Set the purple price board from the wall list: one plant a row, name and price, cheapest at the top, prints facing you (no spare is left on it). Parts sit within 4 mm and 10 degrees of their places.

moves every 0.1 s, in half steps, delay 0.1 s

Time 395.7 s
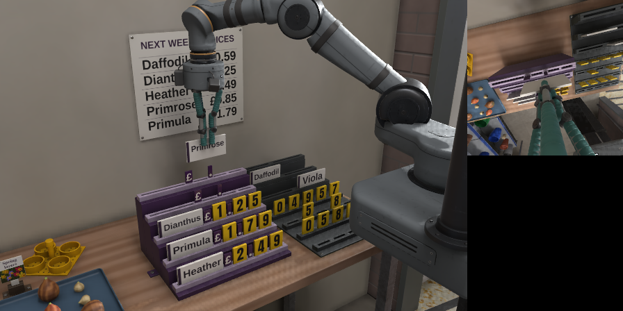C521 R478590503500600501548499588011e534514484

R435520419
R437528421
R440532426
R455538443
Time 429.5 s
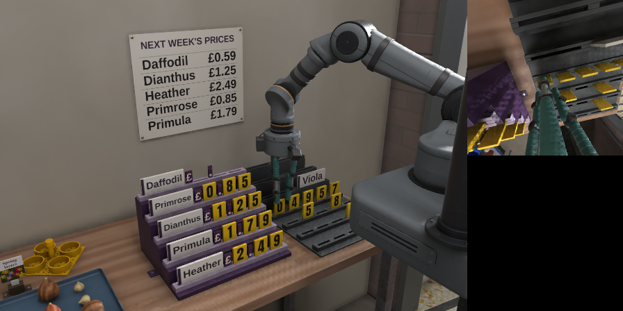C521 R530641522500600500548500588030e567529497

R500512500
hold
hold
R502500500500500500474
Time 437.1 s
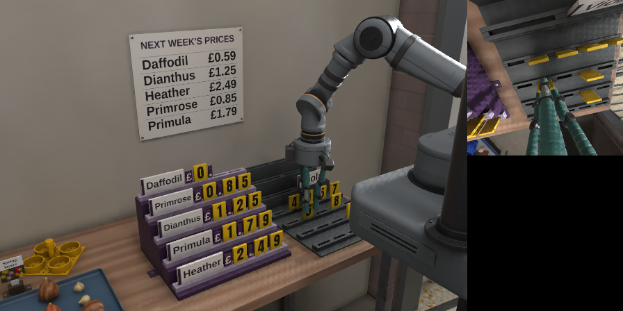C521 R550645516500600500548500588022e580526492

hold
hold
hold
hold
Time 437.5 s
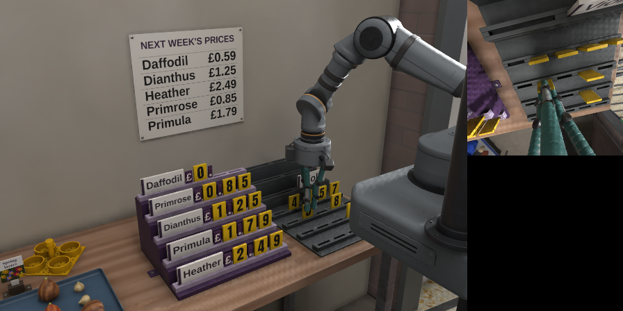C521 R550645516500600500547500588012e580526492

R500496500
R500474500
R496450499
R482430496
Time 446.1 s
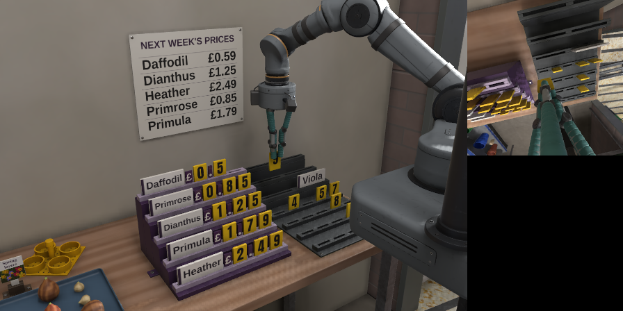C521 R524606526500600500548500588011e570514494

R413442465e437494489
R414444470e437498489
R430464475
R449486481
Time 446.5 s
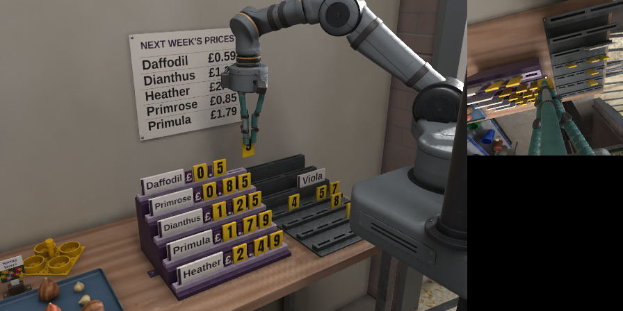C521 R503592518500600500548500588011e554514491

R473498492
hold
hold
hold
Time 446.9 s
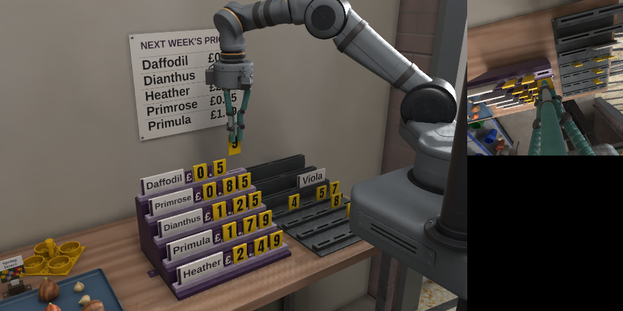C521 R498591516500600501548499588011e550514490

R500538498
R500572498
R500566500
R500544502
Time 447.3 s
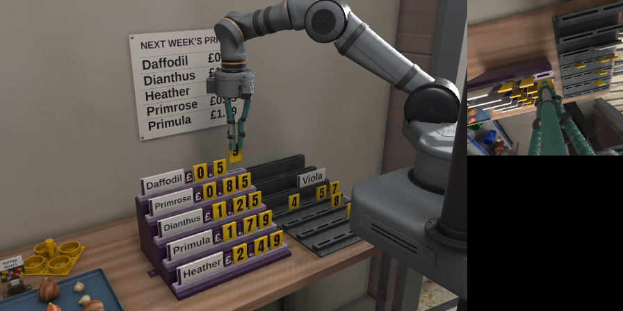C521 R498601516501600501548499588011e550519491

R500528498
R502520498500500502510
R500510500
hold
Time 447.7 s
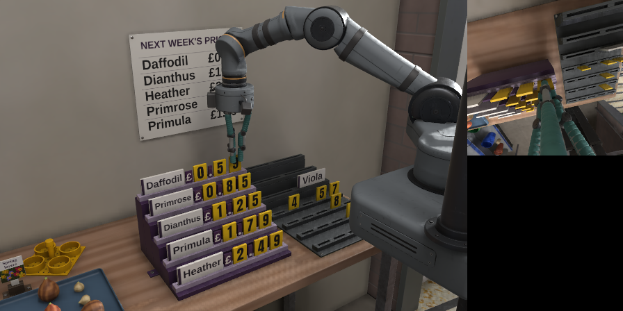C521 R498607516500600501548500588013e550521491

hold
R500494500500500498508
R500474500
R501450496500500500540
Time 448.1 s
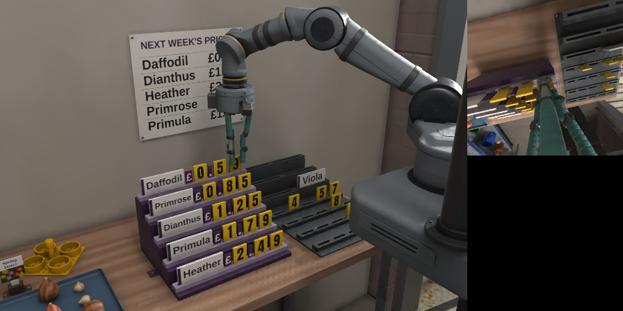C521 R498607516500600500548500588025e550520491

R503432478498500500540
R505430456498500500540e513470476
R506458426500500500540
R508488404500500500540
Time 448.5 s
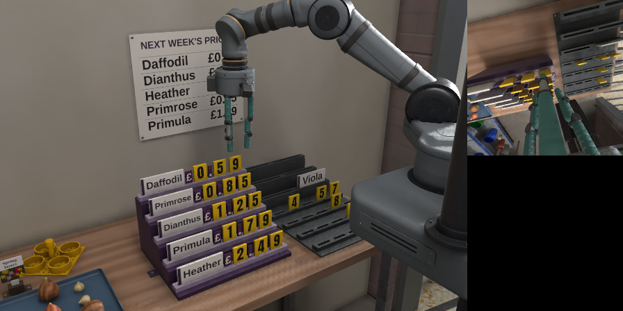C521 R498594511500600500548500588049e552514488

R510500394500500498540
R508502393500500498540
R508502393498500500540
R510500394498500500540
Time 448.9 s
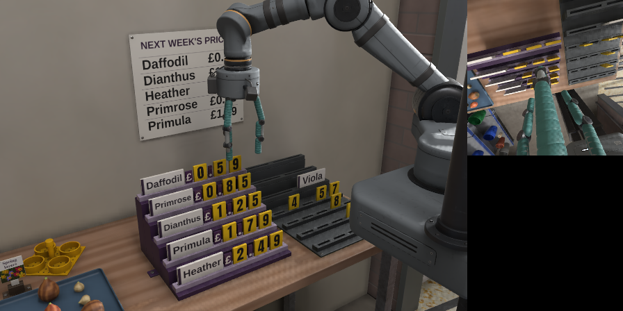C521 R500592489500600501548499588084e557509476

R511500392498500500535
R507502397
R508502416
R505500440e506504473
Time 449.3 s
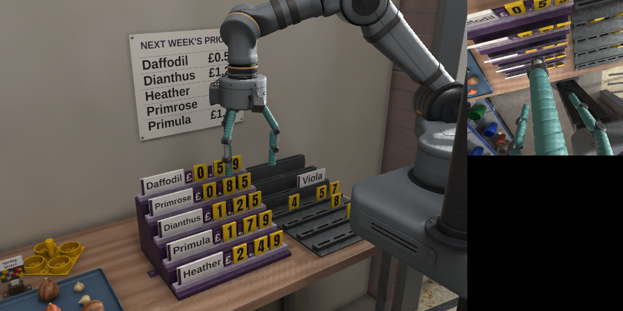C521 R503592463500600501548500588124e560506463

R503500468
hold
hold
hold
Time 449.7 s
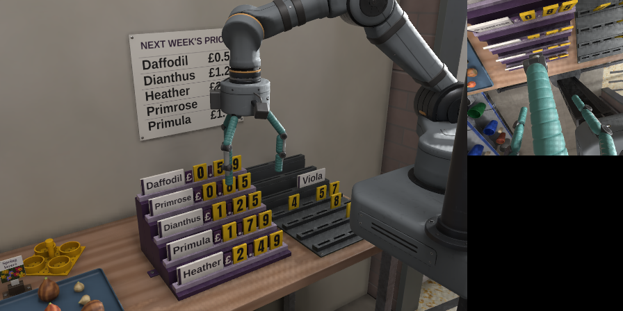C521 R503592457500600501548500588128e561506461

hold
hold
hold
hold
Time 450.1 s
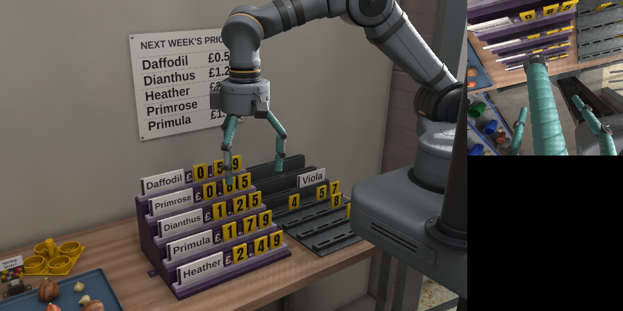C521 R503592457500600500548500588128e561507461

hold
hold
hold
hold
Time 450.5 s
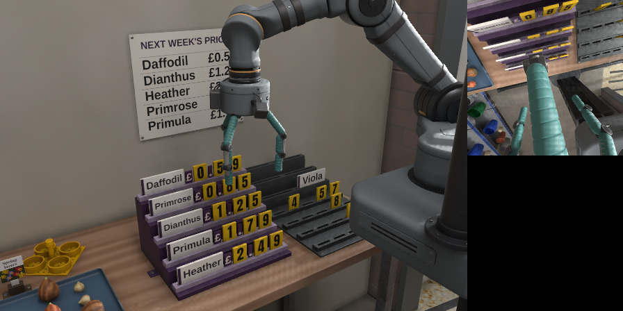C521 R503592457500600500548500588128e561507461

hold
hold
hold
hold
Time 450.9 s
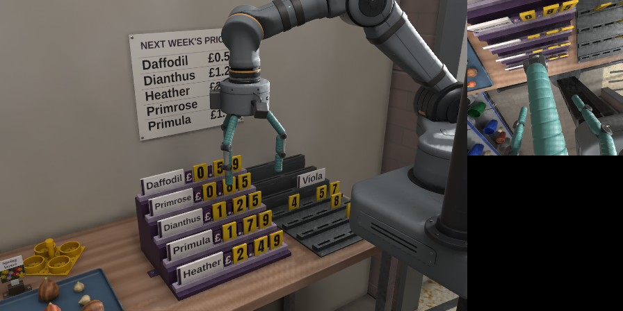C521 R503592457500600500548500588128e561507461

hold
hold
hold
hold
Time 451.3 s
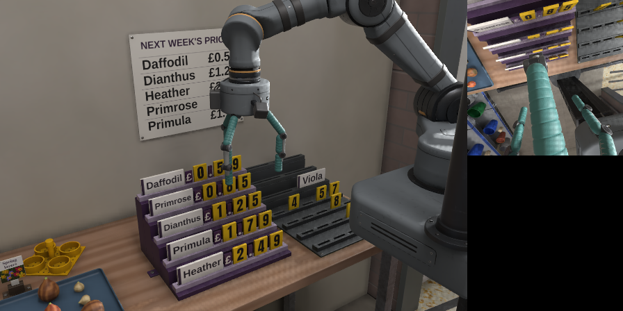C521 R503592457500600500548500588128e561507461

done
